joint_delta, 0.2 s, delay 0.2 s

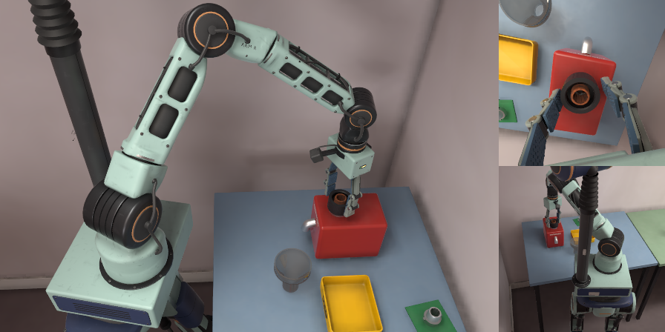R joints -70 42 -47 99 37 56 148, 440 297 181, 0 0 -100, -64 77 0, 68. Torso joints 412. Base. Camera 358 -506 1049, -13 70 -70, 98 18 0

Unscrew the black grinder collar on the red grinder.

R487512477500522508607500 B500500500
